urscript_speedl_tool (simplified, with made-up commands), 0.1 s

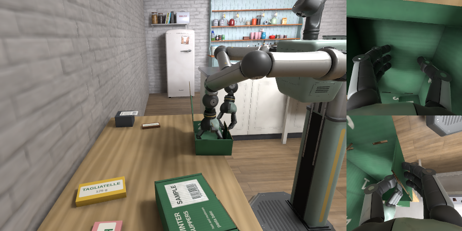R 279 482 1116, -17 90 -40, 98 9 -20, 5, tips 0 -18 142, 23 3 145, 0 5 145, -23 9 142. L 171 520 1005, 0 100 0, -100 0 5, 59, tips 0 39 145, 23 -37 147, 0 -37 147, -23 -38 147. Base. Camera 541, -1 34 94, 100 3 0

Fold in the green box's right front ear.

right: speedl(in_tool([0.000, 0.000, 0.000, 0.00, 0.00, 0.00]), a=5)
right: rq_move(255)
right: set_thumb([0.000, 0.000, 0.000])
right: set_index([0.000, 0.000, 0.000])
right: set_middle([0.000, 0.000, 0.000])
right: set_ring([0.000, 0.000, 0.000])
left: speedl(in_tool([0.000, 0.000, 0.000, 0.00, 0.00, 0.00]), a=5)
left: rq_move(140)
left: set_thumb([0.000, 0.000, 0.000])
left: set_index([0.000, 0.000, 0.000])
left: set_middle([0.000, 0.000, 0.000])
left: set_ring([0.000, 0.000, 0.000])
set_base([0.000, 0.000, 0.00])
